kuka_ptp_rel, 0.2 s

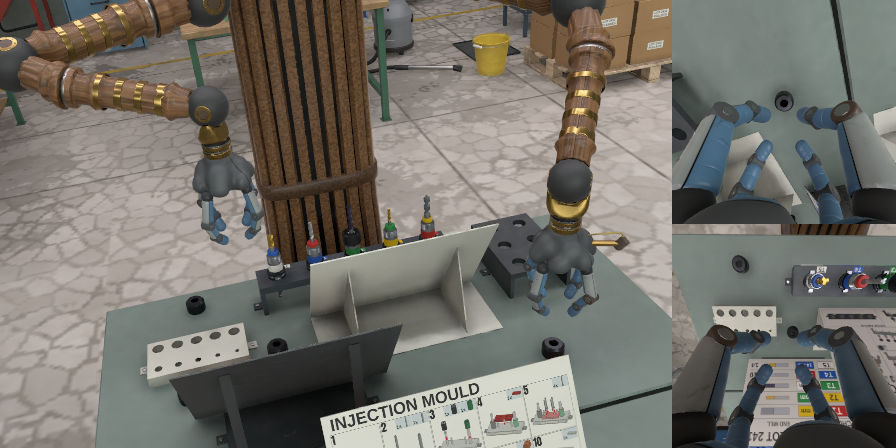R joints 70 88 -110 138 73 -78 25, 450 -280 1128, 0 1 -100, 70 71 1, 58, tips 0 -39 179, 39 0 179, 0 39 179, -39 0 179. L joints 41 88 -126 78 96 -54 -121, 741 338 971, -1 0 -100, 92 38 -1, 57, tips 0 39 179, 39 0 178, 0 -38 179, -39 0 178. Torso joints 558. Base. Camera 1718 -282 1884, -84 15 -53, 23 97 -10

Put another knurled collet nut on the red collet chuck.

R: PTP_REL {A1 -0.01, A2 -0.05, A3 -0.09, A4 -0.02, A5 -0.11, A6 0.02, A7 0.02}
R: GRIP(57.5)
L: PTP_REL {A1 -0.67, A2 -4.74, A3 0.41, A4 -4.29, A5 -2.68, A6 0.44, A7 -1.23}
L: GRIP(57.4)
